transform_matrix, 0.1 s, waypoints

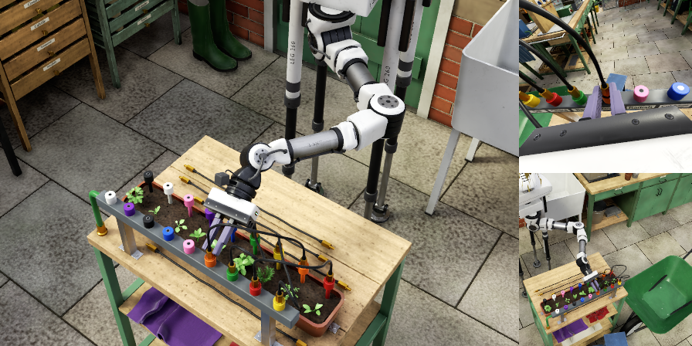R 999 25 1060, 89 -6 -45, -6 -100 1, 15. Base. Camera 1743 504 2199, -63 -30 -72, -43 90 -1
matrix: 0.447 -0.063 0.892 0.999 -0.018 -0.998 -0.061 0.025 0.894 0.011 -0.447 1.060; gripper: 0.015
base: 0.000 0.000 0.000

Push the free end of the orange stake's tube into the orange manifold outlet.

matrix: 0.457 -0.059 0.887 0.999 -0.021 -0.998 -0.056 0.025 0.889 0.007 -0.458 1.059; gripper: 0.060
base: 0.000 0.001 -0.001
